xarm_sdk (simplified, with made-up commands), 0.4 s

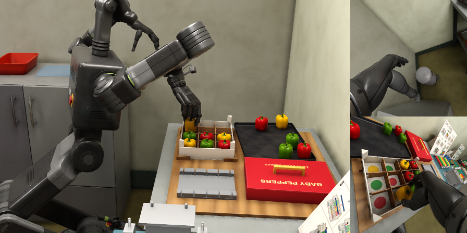R 362 -142 894, 0 0 -100, 40 -92 0, 26, tips 15 19 125, 15 74 126, 7 45 63, -10 42 56, -22 42 51. L 324 433 1051, 0 0 -100, -100 0 0, 96, tips 15 12 123, 21 -106 124, 4 -106 125, -13 -107 122, -28 -104 102. Base. Camera -146 -1572 1517, 28 89 -37, 96 -29 1
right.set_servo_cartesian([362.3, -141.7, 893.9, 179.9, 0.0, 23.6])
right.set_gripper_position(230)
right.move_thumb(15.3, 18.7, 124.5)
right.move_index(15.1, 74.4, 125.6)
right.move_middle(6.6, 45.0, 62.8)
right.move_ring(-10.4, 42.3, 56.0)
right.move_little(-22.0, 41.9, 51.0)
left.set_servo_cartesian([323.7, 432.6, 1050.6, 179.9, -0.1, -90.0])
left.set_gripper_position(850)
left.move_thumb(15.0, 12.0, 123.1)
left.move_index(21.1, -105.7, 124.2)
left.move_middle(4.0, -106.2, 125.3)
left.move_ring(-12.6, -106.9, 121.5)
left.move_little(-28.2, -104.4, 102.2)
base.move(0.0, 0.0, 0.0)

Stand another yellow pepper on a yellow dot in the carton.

right.set_servo_cartesian([362.0, -141.5, 865.3, 179.9, 0.0, 23.6])
right.set_gripper_position(94)
right.move_thumb(16.0, 27.9, 123.3)
right.move_index(16.0, 65.1, 124.4)
right.move_middle(6.6, 44.8, 63.2)
right.move_ring(-10.6, 42.6, 55.7)
right.move_little(-21.4, 41.5, 51.4)
left.set_servo_cartesian([323.8, 432.7, 1050.5, 179.9, -0.1, -90.0])
